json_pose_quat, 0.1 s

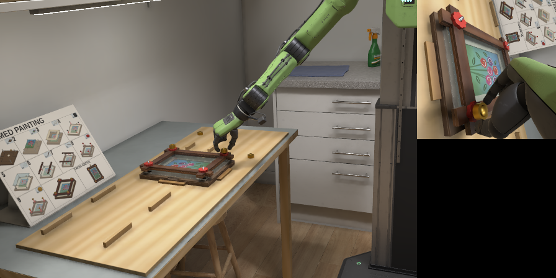R 326 -600 82, -31 -27 -91, 65 -76 0, 16, tips 13 25 125, 15 68 126, 7 44 64, -10 43 56. Base. Camera 1850 87 648, -86 -42 -30, -42 91 -7
{"arm": {"position": [0.326, -0.600, 0.082], "rotation": [0.073, 0.917, 0.339, -0.196], "gripper": 0.016, "thumb": [0.013, 0.025, 0.125], "index": [0.015, 0.068, 0.126], "middle": [0.007, 0.044, 0.064], "ring": [-0.010, 0.043, 0.056]}, "base": [0.000, 0.000, 0.000]}

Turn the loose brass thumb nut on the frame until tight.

{"arm": {"position": [0.326, -0.600, 0.080], "rotation": [0.139, 0.801, 0.547, -0.202], "thumb": [0.014, 0.025, 0.125], "index": [0.015, 0.069, 0.126], "middle": [0.006, 0.044, 0.070], "ring": [-0.010, 0.041, 0.064]}}
